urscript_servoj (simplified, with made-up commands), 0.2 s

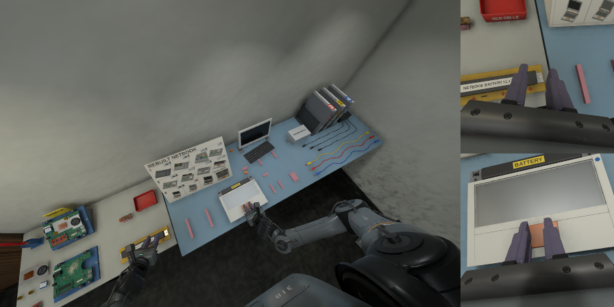R joints 6 38 -90 92 53 -39 -130, 297 -181 47, 69 1 -72, 1 -100 0, 22. L joints 8 68 -73 108 17 -24 -121, 361 307 136, 64 -21 -74, -31 -95 0, 30. Torso joints 654. Base. Camera 217 -29 968, 41 -21 -89, -45 -89 0
right: servoj([0.1057, 0.6616, -1.5765, 1.5984, 0.9181, -0.6840, -2.2637])
right: rq_move(195)
left: servoj([0.1419, 1.1918, -1.2827, 1.8918, 0.2922, -0.4211, -2.1056])
left: rq_move(174)
set_torso([0.654])
set_base([0.000, 0.000, 0.0000])

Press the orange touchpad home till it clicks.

right: servoj([0.1069, 0.6509, -1.5722, 1.5728, 0.8956, -0.6847, -2.2464])
left: servoj([0.1421, 1.1972, -1.2818, 1.8969, 0.2909, -0.4220, -2.1040])
set_torso([0.653])
set_base([0.000, 0.000, 0.0001])
